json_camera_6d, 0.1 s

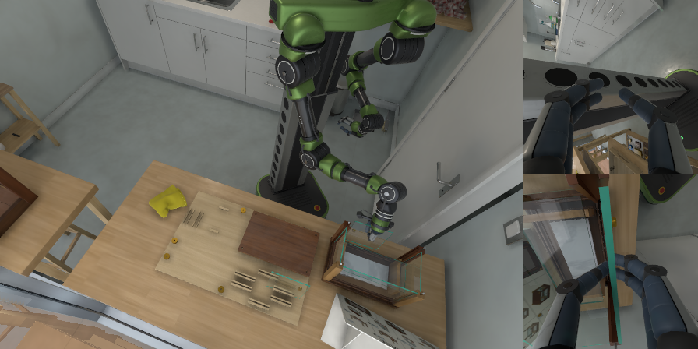R 439 237 1108, 3 53 85, 34 -80 49, 0, tips 0 -6 145, 12 8 146, -12 8 146. L 446 -276 1521, -51 -34 79, 40 72 57, 22, tips 0 20 145, 12 -18 146, -12 -19 147. Base. Camera 2038, 6 -55 -83
{"right": {"position": [0.439, 0.237, 1.108], "rotation": [-0.941, -0.270, 0.202, 0.336, -0.805, 0.489], "gripper": 0.000, "thumb": [0.000, -0.006, 0.145], "index": [0.012, 0.008, 0.146], "middle": [-0.012, 0.008, 0.146]}, "left": {"position": [0.446, -0.276, 1.521], "rotation": [0.759, -0.609, 0.230, 0.404, 0.718, 0.567], "gripper": 0.022, "thumb": [0.000, 0.020, 0.145], "index": [0.012, -0.018, 0.146], "middle": [-0.012, -0.019, 0.147]}, "base": [0.000, 0.000, 0.000]}

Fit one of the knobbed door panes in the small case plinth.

{"right": {"position": [0.432, 0.254, 1.112], "rotation": [-0.942, -0.268, 0.204, 0.335, -0.803, 0.493], "gripper": 0.000, "thumb": [0.000, 0.018, 0.132], "index": [0.012, -0.013, 0.135], "middle": [-0.012, -0.014, 0.133]}, "left": {"position": [0.446, -0.276, 1.521], "rotation": [0.759, -0.609, 0.230, 0.405, 0.718, 0.567], "gripper": 0.022, "thumb": [0.000, 0.021, 0.145], "index": [0.012, -0.019, 0.146], "middle": [-0.012, -0.019, 0.147]}, "base": [0.000, 0.000, 0.001]}
